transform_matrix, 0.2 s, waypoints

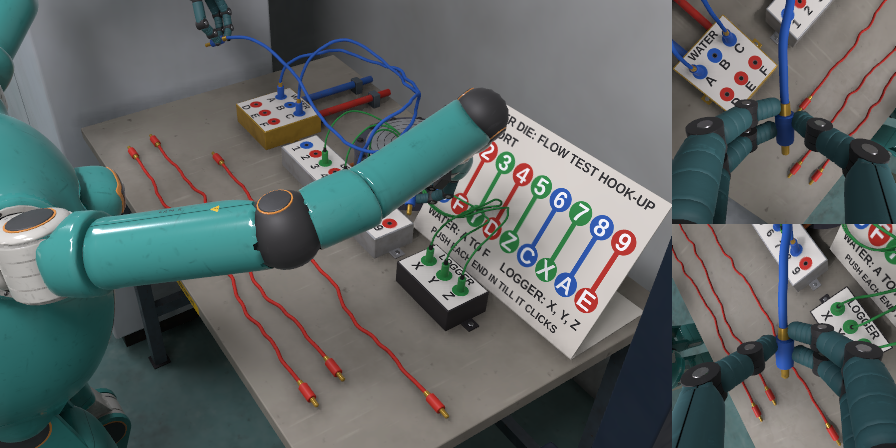R 575 -301 1124, 0 53 -85, 83 -47 -29, 8, tips 0 -13 144, 12 11 146, -12 13 146. L 547 358 1121, 14 -38 -91, -78 -61 14, 8, tips 0 14 144, 12 -10 146, -12 -12 146. Base. Camera -18 -1030 1830, 40 65 -64, 85 -53 0
right matrix: 0.555 0.832 0.003 0.575 0.704 -0.472 0.531 -0.301 0.443 -0.293 -0.847 1.124; gripper: 0.008; thumb: 0.000 -0.013 0.144; index: 0.012 0.011 0.146; middle: -0.012 0.013 0.146
left matrix: 0.615 -0.776 0.138 0.547 -0.690 -0.615 -0.383 0.358 0.382 0.140 -0.913 1.121; gripper: 0.008; thumb: 0.000 0.014 0.144; index: 0.012 -0.010 0.146; middle: -0.012 -0.012 0.146
base: 0.000 0.000 0.000

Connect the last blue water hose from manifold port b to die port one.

right matrix: 0.598 0.801 -0.010 0.589 0.612 -0.449 0.651 -0.239 0.517 -0.396 -0.759 1.145; gripper: 0.000; thumb: 0.000 0.014 0.128; index: 0.012 -0.009 0.136; middle: -0.012 -0.010 0.135
left matrix: 0.648 -0.733 0.210 0.568 -0.607 -0.662 -0.440 0.362 0.461 0.157 -0.873 1.141; gripper: 0.000; thumb: 0.000 -0.012 0.130; index: 0.012 0.010 0.136; middle: -0.012 0.010 0.136
